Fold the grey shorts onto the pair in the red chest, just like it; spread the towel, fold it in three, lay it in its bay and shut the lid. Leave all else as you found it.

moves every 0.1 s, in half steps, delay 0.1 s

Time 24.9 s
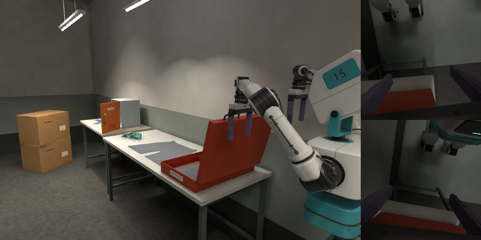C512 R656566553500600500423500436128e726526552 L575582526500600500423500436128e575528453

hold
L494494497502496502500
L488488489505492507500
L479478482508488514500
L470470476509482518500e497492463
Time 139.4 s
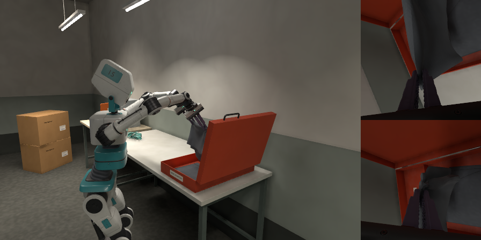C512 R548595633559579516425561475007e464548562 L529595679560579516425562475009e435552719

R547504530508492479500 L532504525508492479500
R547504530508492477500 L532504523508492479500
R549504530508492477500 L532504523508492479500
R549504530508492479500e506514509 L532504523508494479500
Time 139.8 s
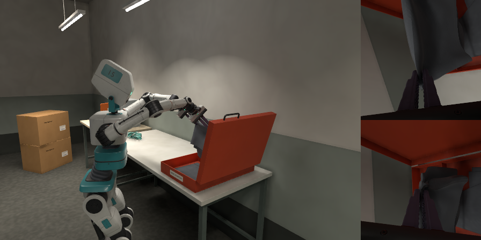C512 R559597640570568524437574475007e467552563 L537596684570567524438574475009e435553719

R547502530510492480500 L534504523510492480500
R547502530508494477500 L532504523508492479500
R547504530508494477500 L532504523508492479500
R545502529508492479500 L532504525508492481500
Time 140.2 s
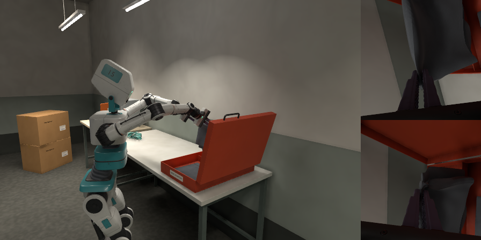C512 R569598647578554532451584477007e469557567 L544597689578554533452584477009e437555718

R545502529508492479500 L532504523508494481500
R547504530508492479500 L532504523508494479500
R547504530508492479500 L532504523508492479500
R544502527508494479500 L531504520508492481500
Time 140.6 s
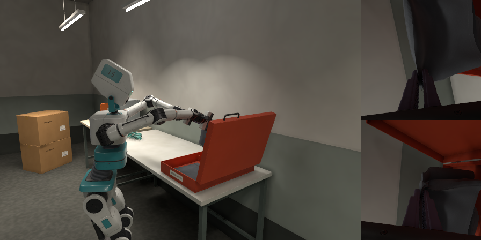C512 R580599653582540540465591479007e471565573 L552598694583540540466592480009e441559716

R534500523507494483500 L524502515507494483500
R525498517505496487500 L516500511505496487500
R513498509 L509500506
hold
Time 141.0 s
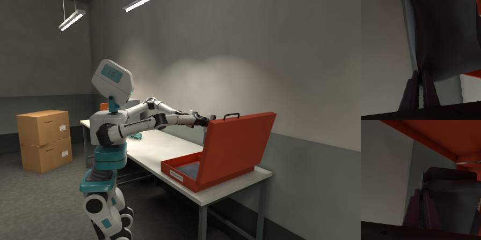C512 R585599657584532544474595481006e472572578 L556599697585531544475595482007e443562715

R502496498500500498500 L498498500
hold
hold
R500500500
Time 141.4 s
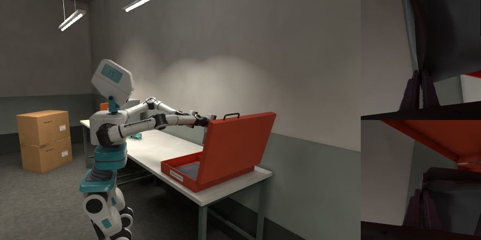C512 R585599657584531544475595481006e472572578 L556599697585531544475595482007e443562715

hold
L498498502
hold
hold
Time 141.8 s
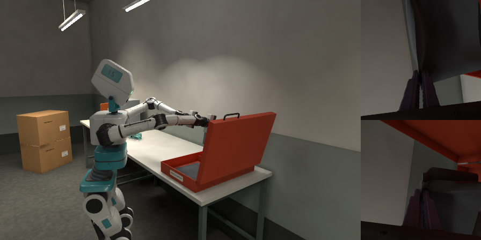C512 R585599657584531544475595481006e472572578 L556599697585531544475595482007e443562715

hold
hold
hold
hold
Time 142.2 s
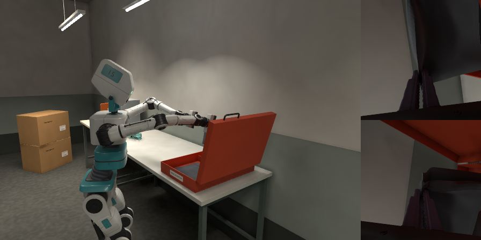C512 R585599657584531544475595481006e472572578 L556599697585531544475595482007e443562715

hold
hold
hold
hold
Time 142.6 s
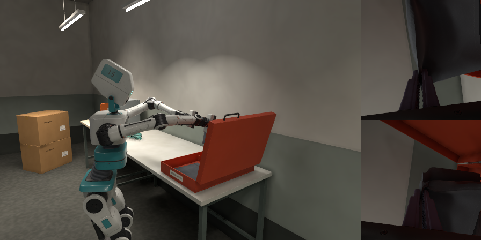C512 R585599657584531544475595481006e472572578 L556599697585531544475595482007e443562715

R500498500500500498500
hold
hold
R502498498
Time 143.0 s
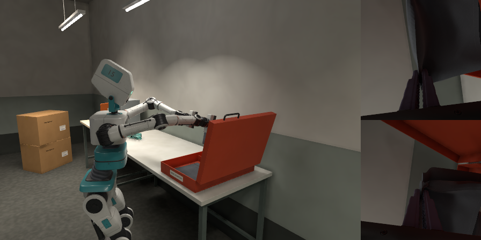C512 R585599657584531544475595482006e472572578 L556599697585531544475595482007e443562715

hold
hold
hold
hold
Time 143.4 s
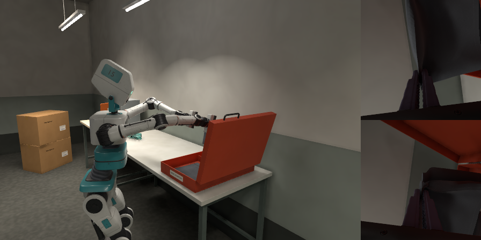C512 R585599657584531544475595482006e472572578 L556599697585531544475595482007e443562715

hold
hold
hold
hold
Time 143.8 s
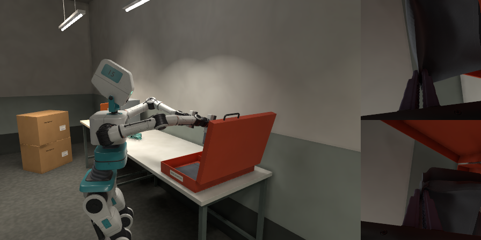C512 R585599657584531544475595482006e472572578 L556599697585531544475595482007e443562715

hold
hold
hold
hold
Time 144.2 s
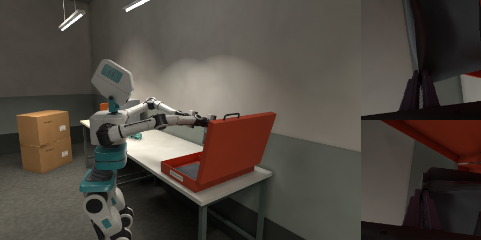C512 R585599657584531544475595482006e472572578 L556599697585531544475595482007e443562715

hold
hold
R500500500 L500500502
R500510500 L498510502
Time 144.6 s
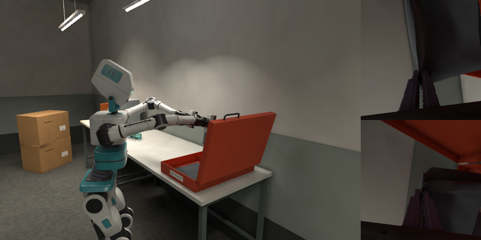C512 R585599657584531544475595482006e472572578 L556599697585531544475595482007e443562715

R500520498e505516495 L498520500
R500530498500500502500e507526493 L498530498500498500500
R499536496 L496536497500498502500
R497536495 L494536497
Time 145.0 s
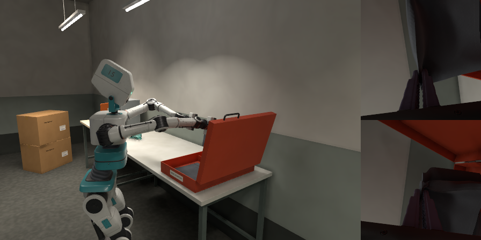C512 R585606657584532544474595481006e473576576 L556605697584532544474595481007e444564715

R494532497498500500500e506522489 L494534497
R495530495498502502500e506522491 L493532497500500502500
R493530493e504514489 L491530494498500502500
R491526492500500502500e505512485 L491526494498500502500
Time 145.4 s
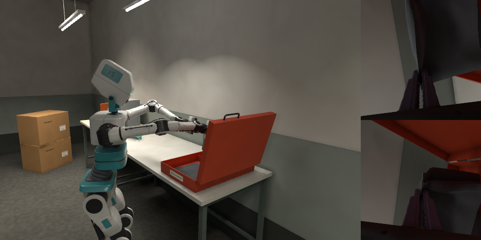C512 R584613656584533543473594481006e475580574 L554613696584533544473594480007e445568715

R489522492497500504500e505516483 L489524494
R484518487497500504500e507512475 L484520489497500504500
R479520484497500504500e505506466 L477518483497498506500
R476516479497500504500e505506462 L473514481497498506500
